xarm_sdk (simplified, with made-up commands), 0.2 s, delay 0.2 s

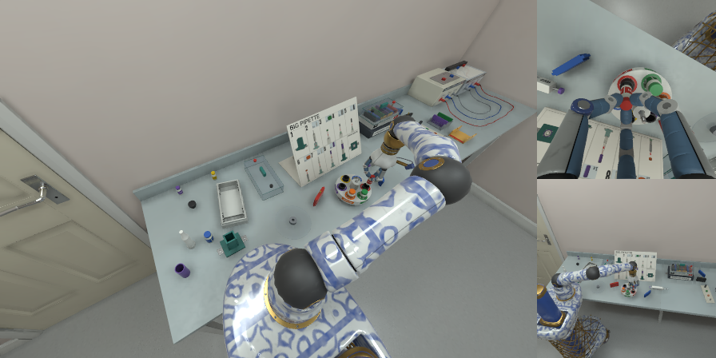R 246 -549 926, -1 -1 -100, 11 99 -1, 12, tips 0 -14 146, 12 7 146, -13 7 146. Base. Camera 5 112 1596, 53 -32 -78, -52 -86 0
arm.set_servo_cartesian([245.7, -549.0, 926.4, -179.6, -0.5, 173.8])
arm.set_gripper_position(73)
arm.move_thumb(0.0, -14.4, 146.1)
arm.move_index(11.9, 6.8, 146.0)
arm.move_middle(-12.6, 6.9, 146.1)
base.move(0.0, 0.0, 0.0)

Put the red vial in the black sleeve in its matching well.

arm.set_servo_cartesian([248.0, -546.6, 893.2, -179.6, -0.5, 173.8])
arm.set_gripper_position(0)
arm.move_thumb(0.0, -2.1, 139.4)
arm.move_index(-2.9, -1.3, 137.1)
arm.move_middle(1.7, -2.7, 137.1)
base.move(0.0, 0.1, 0.0)
